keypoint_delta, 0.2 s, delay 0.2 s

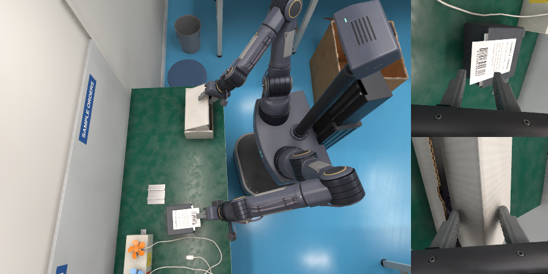R -48 1030 568, -59 81 -1, -81 -59 -1, 51. L -57 1039 41, -64 77 -7, -76 -64 -8, 36. Base. Camera 1960, -5 94 34, 100 5 0

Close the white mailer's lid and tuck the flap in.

R497500500513505501502504500 L494508499501501500501501500 B500500500
